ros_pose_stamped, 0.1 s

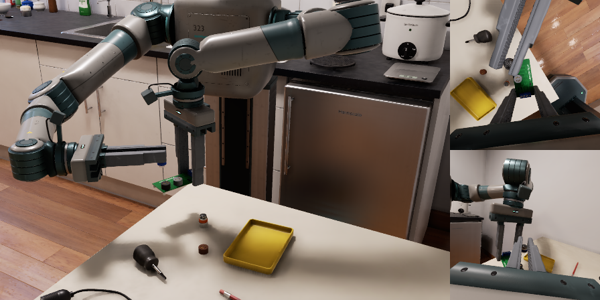R 666 54 172, -40 92 1, 92 40 0, 14. L 594 89 95, -1 0 -100, -59 -81 1, 47. Camera 1489 454 589, -87 -28 -41, -30 95 0
right_pose: {position: {x: 0.6660, y: 0.0536, z: 0.1722}, orientation: {x: -0.387, y: -0.589, z: -0.388, w: 0.594}}
right_gripper: {position: 0.0139}
left_pose: {position: {x: 0.5943, y: 0.0890, z: 0.0953}, orientation: {x: 0.951, y: -0.308, z: -0.003, w: 0.003}}
left_gripper: {position: 0.0469}

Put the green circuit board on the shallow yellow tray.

right_pose: {position: {x: 0.6660, y: 0.0535, z: 0.1722}, orientation: {x: -0.387, y: -0.589, z: -0.388, w: 0.594}}
right_gripper: {position: 0.0002}
left_pose: {position: {x: 0.6062, y: 0.0946, z: 0.1104}, orientation: {x: 0.926, y: -0.378, z: 0.000, w: 0.001}}
left_gripper: {position: 0.0371}
